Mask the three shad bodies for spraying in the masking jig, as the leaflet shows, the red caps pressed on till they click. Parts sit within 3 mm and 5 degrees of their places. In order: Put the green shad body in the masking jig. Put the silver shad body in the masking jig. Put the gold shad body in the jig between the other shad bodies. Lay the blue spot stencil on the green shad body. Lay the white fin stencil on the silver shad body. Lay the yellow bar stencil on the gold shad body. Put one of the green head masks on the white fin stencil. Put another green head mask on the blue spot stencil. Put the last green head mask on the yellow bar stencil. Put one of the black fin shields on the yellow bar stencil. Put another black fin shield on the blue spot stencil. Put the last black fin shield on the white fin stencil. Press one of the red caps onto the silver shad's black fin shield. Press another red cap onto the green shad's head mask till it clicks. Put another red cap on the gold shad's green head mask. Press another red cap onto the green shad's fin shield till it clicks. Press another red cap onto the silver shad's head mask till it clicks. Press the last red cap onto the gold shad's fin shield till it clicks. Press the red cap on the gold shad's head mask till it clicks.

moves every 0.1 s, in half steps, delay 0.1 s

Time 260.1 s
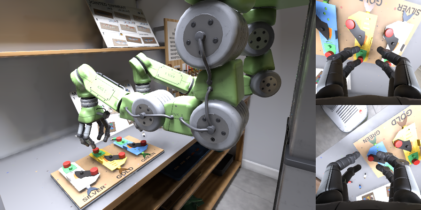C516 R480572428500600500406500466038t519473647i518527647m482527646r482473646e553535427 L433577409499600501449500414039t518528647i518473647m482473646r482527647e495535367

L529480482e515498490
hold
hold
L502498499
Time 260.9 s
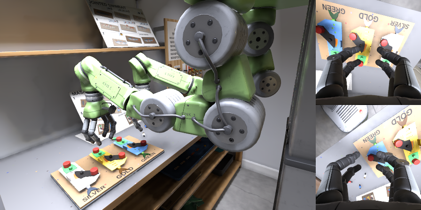C516 R480572428500600500406500466038t519473647i518527647m482527646r482473646e553534427 L439573404500600500449500414039t518528647i518473647m482473646r482527647e500534363

hold
hold
hold
hold
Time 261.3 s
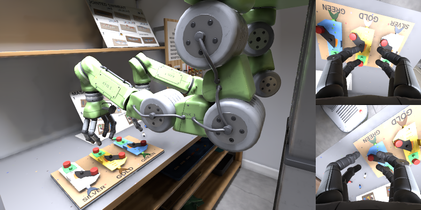C516 R480572428500600500406500466038t519473647i518527647m482527646r482473646e553534427 L439573404500600500449500414039t518528647i518473647m482473646r482527647e500534363

hold
hold
hold
hold
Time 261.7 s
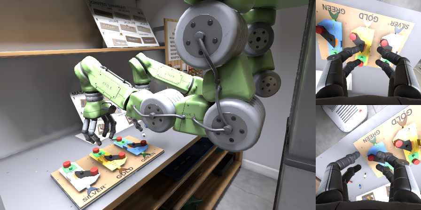C516 R480572428500600500406500466038t519473647i518527647m482527646r482473646e553534427 L439573404500600500449500414039t518528647i518473647m482473646r482527647e500534363

done
